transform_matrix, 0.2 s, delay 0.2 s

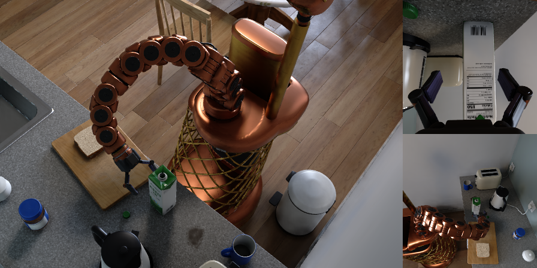R 550 51 114, 2 82 -57, -100 0 -2, 95. Camera 1008 565 1524, -44 -30 -84, -64 77 6
matrix: 0.019 -1.000 0.016 0.550 -0.575 0.003 0.818 0.051 -0.818 -0.025 -0.575 0.114; gripper: 0.095

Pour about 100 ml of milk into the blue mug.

matrix: -0.011 -0.999 0.032 0.533 -0.420 0.033 0.907 0.052 -0.908 -0.003 -0.420 0.122; gripper: 0.096
